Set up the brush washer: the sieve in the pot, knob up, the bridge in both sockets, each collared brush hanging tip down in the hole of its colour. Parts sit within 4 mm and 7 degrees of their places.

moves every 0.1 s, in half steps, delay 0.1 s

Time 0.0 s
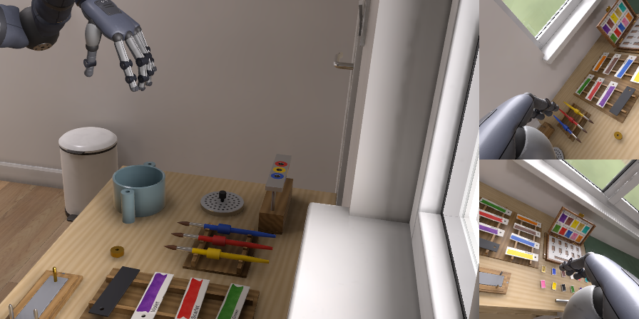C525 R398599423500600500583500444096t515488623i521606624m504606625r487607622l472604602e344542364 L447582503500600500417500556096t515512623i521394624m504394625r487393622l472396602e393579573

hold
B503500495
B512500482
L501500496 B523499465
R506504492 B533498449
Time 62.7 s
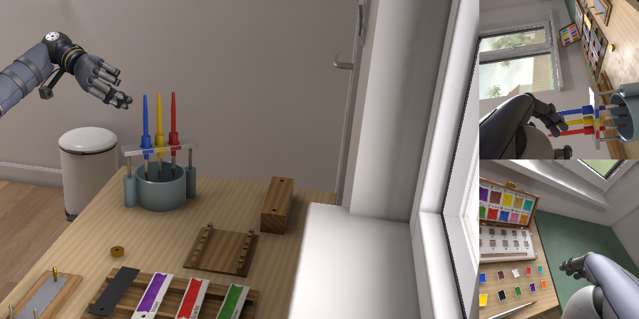C525 R399599368500600500558500419096t515488623i521606624m504606625r487607622l472604602e327542332 L443612557587549494493524597018t515470624i524437626m506437625r490460566l479461560e362618524

L524536530484504532500e522452545
L524540519484502532500
L524544510484502532500
L524544502484504532500
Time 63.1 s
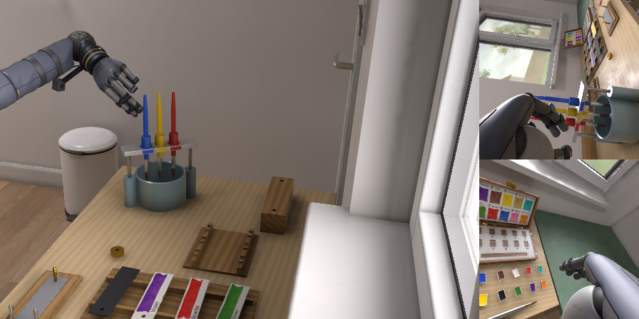C525 R399599368500600500558500419096t515488623i521606624m504606625r487607622l472604602e327542332 L448620563573566484489535593018t515470624i524437626m506437625r490460566l479461560e368609533

L525544494483504531500
L524544487483504531500
L524542482483504534500
L524540476483504534500
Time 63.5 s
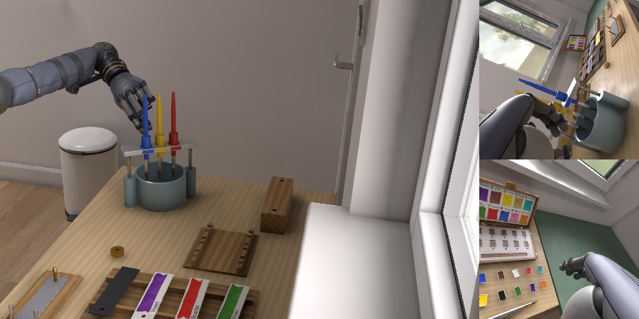C525 R399599368500600500558500419096t515488623i521606624m504606625r487607622l472604602e327542332 L452630561555579473482543589018t515470624i524437626m506437625r490460566l479461560e377605537

L523536475483504531500
L520530475486502525500
L517524477489502523500
L513516482491502517500
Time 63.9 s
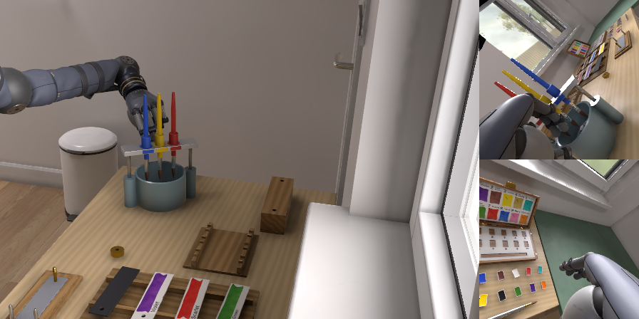C525 R399599368500600500558500419096t515488623i521606624m504606625r487607622l472604602e327542332 L457639556535585461474549583018t515470624i524437626m506437625r490460566l479461560e387603538

L507510487494502511500
L501506493
hold
hold
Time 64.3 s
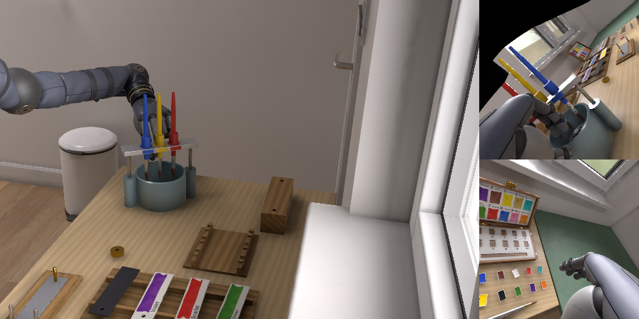C525 R399599368500600500558500419096t515488623i521606624m504606625r487607622l472604602e327542332 L458641553526586457470550581018t515470624i524437626m506437625r490460566l479461560e392603537

L500498500
L500500500501500501500
L501506499506500503500
L501514499510498504500
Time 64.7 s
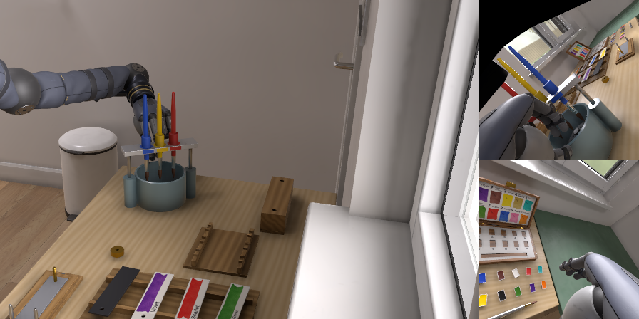C525 R399599368500600500558500419096t515488623i521606624m504606625r487607622l472604602e327542332 L458642553526587458470549582018t515470624i524437626m506437625r490460566l479461560e391603537

L501520496516498507500
L501522496518498507500t500496500i500505500m500505500
L503518497517500506500t500495500
L501512499510500504500t500495500i500506500m500506500
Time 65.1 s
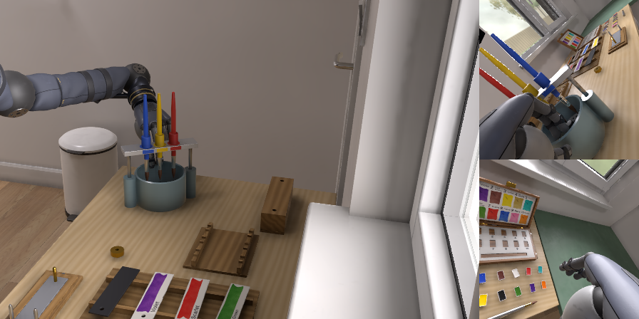C525 R399599368500600500558500419096t515488623i521606624m504606625r487607622l472604602e327542332 L458646552522592468467538587014t515468624i524439626m506439626r490460566l479461560e389604537

L501506499506500503500t500496500i500506500m500506500
Lt500496500i500506500m500506500
Lt500496500i500504499m500501499
Lt500497499m500503498l500500499
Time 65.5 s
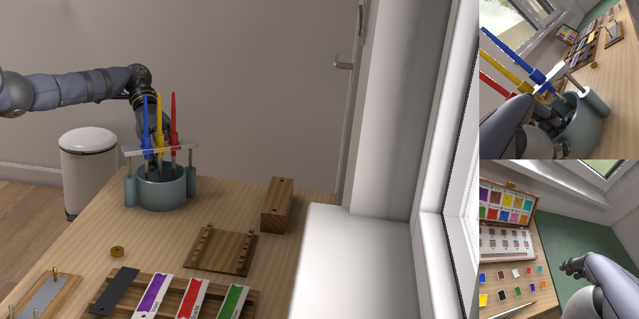C525 R399599368500600500558500419096t515488623i521606624m504606625r487607622l472604602e327542332 L459647552520594472467534588005t515464625i524445626m507444626r490460566l479461560e388604537

L499500501t501493497i499505498m499505497r500499498l500500498
Lr500500497l500500497
Li498505498r500500497
Lr500500497l501499497
Lm500504498r500500497
Lr500500497l501499498
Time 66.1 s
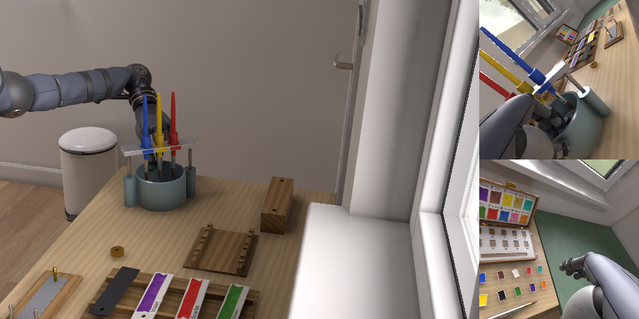C525 R399599368500600500558500419096t515488623i521606624m504606625r487607622l472604602e327542332 L459648552520594472466534588003t515463624i524446626m506445625r490460562l479460556e388604537

L497498500500498500500r500499497l500500498
L496498499500494500500
L492500497500490500500m500503499l500499498
L486498494500484500500
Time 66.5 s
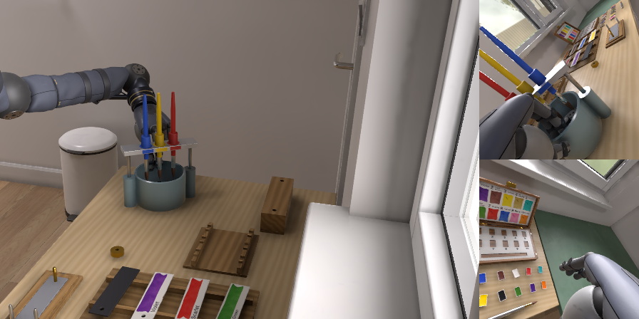C525 R399599368500600500558500419096t515488623i521606624m504606625r487607622l472604602e327542332 L458647552521594472464534587003t515464624i523446625m506445625r490459559l479460553e386605536

L483498491500482500500i500503499r499499499
L479498490499478499500
L476498487499476499500
L476500484500474500500
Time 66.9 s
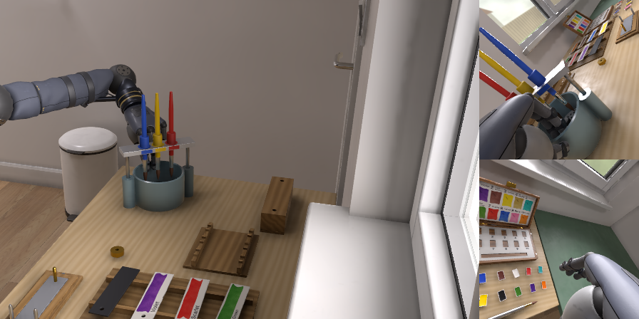C525 R399599369500600500558500419096t515488623i521606624m504606625r487607622l472604602e327542332 L455647551525594476452534581003t514463624i524446625m507445626r490458558l479459552e377609534

L476500484500472500500
L475500483499472501500
L475500480499472501500t504494499i499505499
L476500479499470499500
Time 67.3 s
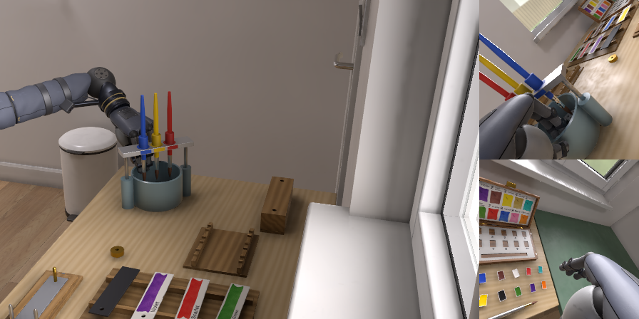C525 R399599369500600500558500419096t515488623i521606624m504606625r487607622l472604602e327542332 L451647548529594482436533569003t513463624i524444626m507446625r490458558l478459552e365615528

L476500479499470499500
L478500477499474501500
L480500477499476501500
L486500477500478500500
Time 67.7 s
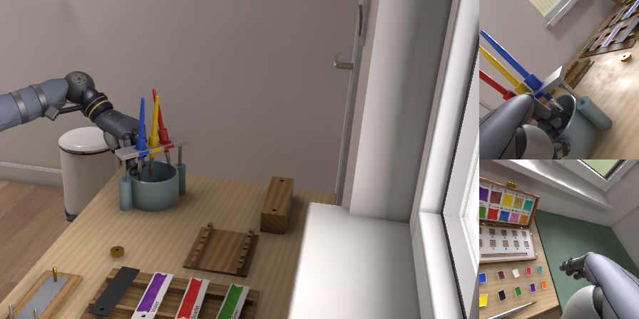C525 R399599369500600500558500419096t515488623i521606624m504606625r487607622l472604602e327542332 L447647545533594488423533554003t515463624i524445626m507446625r490458558l478459552e355619520

L489500477499482499500e475520460
L490500479499484499500e486522460
L492500483500488500500e493522465
L496500487500494500500
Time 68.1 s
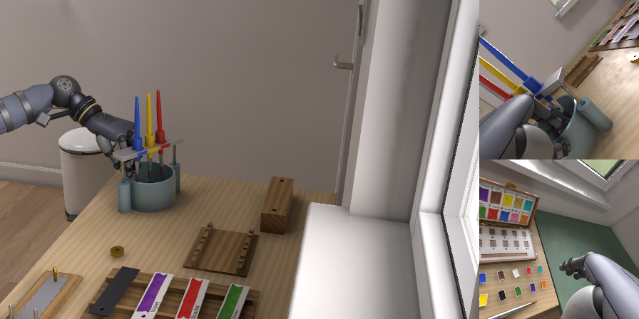C525 R399599369500600500558500419096t515488623i521606624m504606625r487607622l472604602e327542332 L445647542534594493416534543003t515464624i524445626m506447625r490458558l478459552e349623512

hold
hold
hold
Lt501491497i499506497m500502499
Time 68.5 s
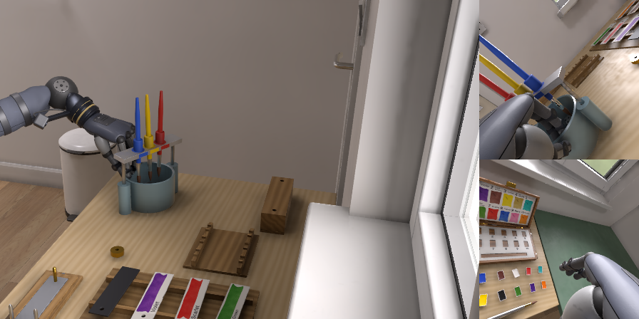C525 R399599369500600500558500419096t515488623i521606624m504606625r487607622l472604602e327542332 L445647541535594494415534541003t516464625i524445626m506447625r490458558l478459552e349625510

L500502497t501486495i498509496m499505498
L499502496t501484494m499505497r500499499l500500499e504506493
L497500494499498501500e507512487
L499500493499496501500t501486495i498510496r500499499e507514482
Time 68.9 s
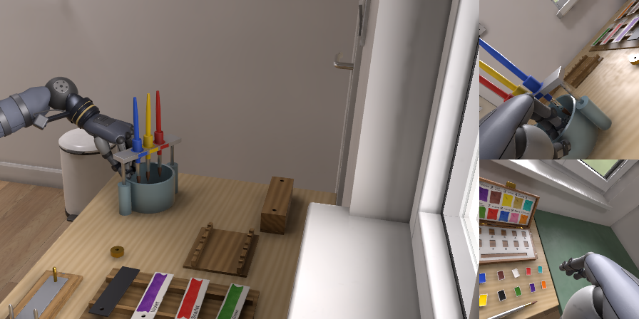C525 R399599368500600500558500419096t515488623i521606624m504606625r487607622l472604602e327542332 L445647541535594494415534541002t516462624i524445626m506447624r490458557l478459552e349625509

L499500490500496500500r500499499e506514480
L497500489e506516477
L497500486500496500500e506516477
L499500484500496500500e506516475
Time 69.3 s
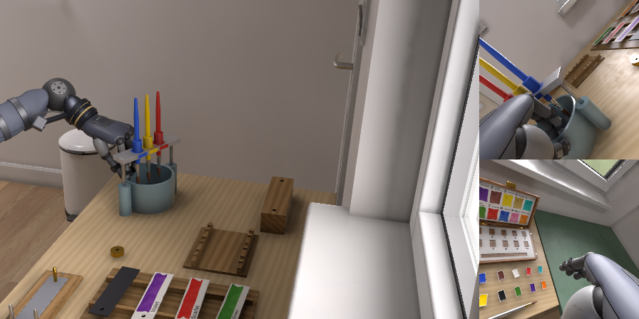C525 R399599369500600500558500419096t515488623i521606624m504606625r487607622l472604602e327542332 L445647539534594495414534538002t516463624i524445626m506448624r490457556l478459551e351628505

L499500484499496499500e509516475
L499500482499496499500e509516475
L500500480500496500500e509516475
L502500482500496500500e511514475
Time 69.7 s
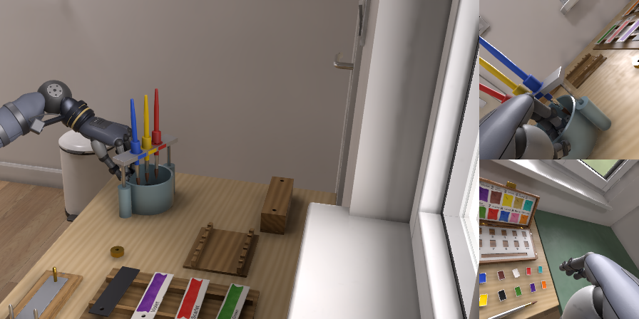C525 R399599369500600500558500419096t515488623i521606624m504606625r487607622l472604602e327542332 L444647537535594497412534535002t516463624i524445626m506448624r490457556l478459551e352632500

L502500482497496500500e511514475
L500500483e513514476
L502500484500498500500t500485495m500503499e514512477
L503500486e513512479
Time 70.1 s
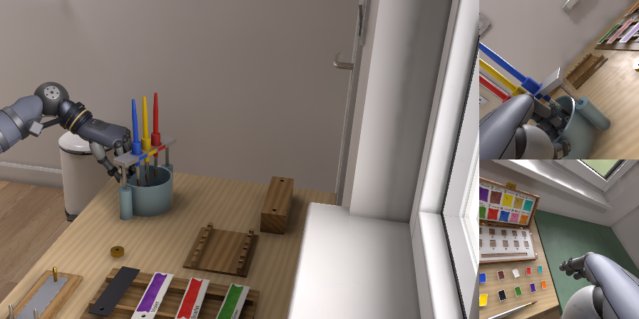C525 R399599369500600500558500419096t515488623i521606624m504606625r487607622l472604602e327542332 L444647535535594497411534531002t516463624i524445626m506448624r490457556l478459551e354635495

L501500487500498500500e513510482
Le509508489
hold
hold
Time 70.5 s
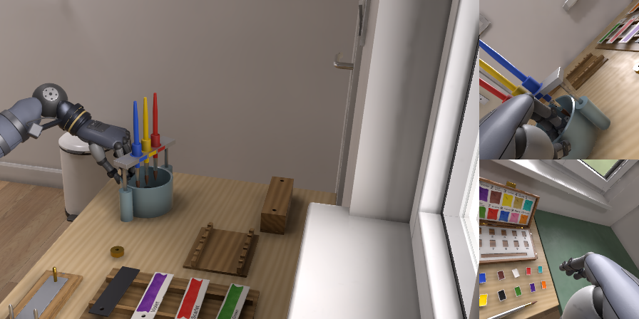C525 R399599369500600500558500419096t515488623i521606624m504606625r487607622l472604602e327542332 L444647534535594498411533530002t516463624i524445626m506448624r490457556l478459551e357637491

hold
Lt499489496i498508497m500503499
Lt500496499i499503499m500501500
Lt500501500i500499500m500499500
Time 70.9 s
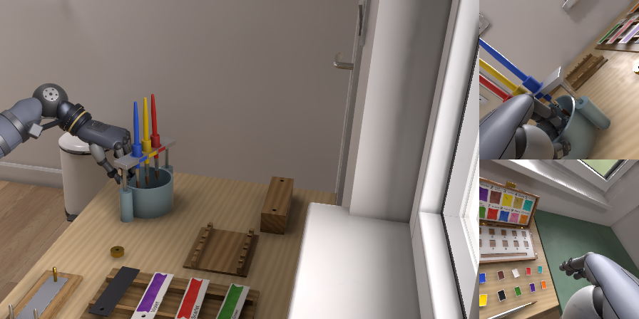C525 R399599368500600500558500419096t515488623i521606624m504606625r487607622l472604602e327542332 L444647533535594498411533530002t516463624i524445626m506448625r490457556l478459551e357637491

Lt500502500i500498500m500498500
Lt500504500i500497500m500497500
Lt500504500i500496500m500496500
Lt499504500i500495499m500494500r500502503l500501502
